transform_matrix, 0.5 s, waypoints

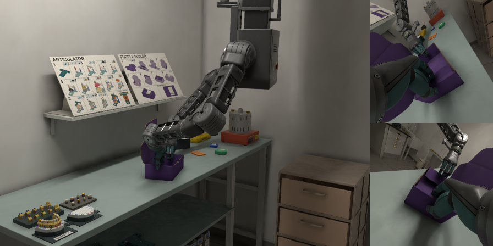R 439 -11 46, -2 21 -98, -7 97 22, 3, tips 18 42 121, 25 59 125, 9 60 125, -10 43 55. L 423 201 74, 11 -8 -99, -10 99 -9, 27, tips 15 -28 125, 23 -70 126, 6 -69 125, -12 -60 110. Base. Camera -300 1972 671, 31 -93 -20, -95 -32 0
right matrix: -0.998 -0.068 -0.016 0.439 -0.070 0.974 0.215 -0.011 0.001 0.215 -0.977 0.046; gripper: 0.003; thumb: 0.018 0.042 0.121; index: 0.025 0.059 0.125; middle: 0.009 0.060 0.125; ring: -0.010 0.043 0.055
left matrix: -0.989 -0.097 0.110 0.423 -0.106 0.991 -0.080 0.201 -0.101 -0.091 -0.991 0.074; gripper: 0.027; thumb: 0.015 -0.028 0.125; index: 0.023 -0.070 0.126; middle: 0.006 -0.069 0.125; ring: -0.012 -0.060 0.110
base: 0.000 0.000 0.000

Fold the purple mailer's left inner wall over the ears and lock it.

right matrix: -0.997 -0.067 -0.023 0.434 -0.070 0.976 0.204 -0.012 0.008 0.205 -0.979 0.032; gripper: 0.000; thumb: 0.020 0.068 0.108; index: 0.020 0.042 0.118; middle: 0.005 0.042 0.116; ring: -0.010 0.042 0.056
left matrix: -0.996 -0.091 0.001 0.421 -0.091 0.995 -0.040 0.200 0.002 -0.040 -0.999 0.052; gripper: 0.025; thumb: 0.015 -0.029 0.124; middle: 0.006 -0.069 0.124; ring: -0.013 -0.068 0.118
